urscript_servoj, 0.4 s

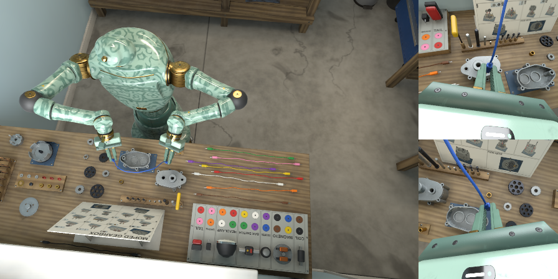R joints 127 23 -105 118 97 -86 102, 508 -35 171, 58 10 -81, 36 -92 15, 11. L joints 121 69 -107 141 70 -73 81, 494 224 163, 73 -19 -66, -35 -93 -12, 11. Torso joints 263. Base. Camera 840 450 1477, -34 -3 -94, -10 100 1
servoj([2.2134, 0.3969, -1.8391, 2.0660, 1.6926, -1.4984, 1.7758]) # right
rq_move(230) # right
servoj([2.1079, 1.2129, -1.8718, 2.4644, 1.2294, -1.2713, 1.4077]) # left
rq_move(230) # left
set_torso([0.263])
set_base([0.000, 0.000, 0.0000])

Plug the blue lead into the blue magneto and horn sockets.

servoj([2.2051, 0.2549, -1.8347, 2.0088, 1.5395, -1.5043, 2.1165]) # right
rq_move(255) # right
servoj([2.0211, 1.2840, -1.8460, 2.4562, 0.9661, -1.1852, 1.5825]) # left
rq_move(255) # left
set_base([0.000, 0.000, 0.0001])
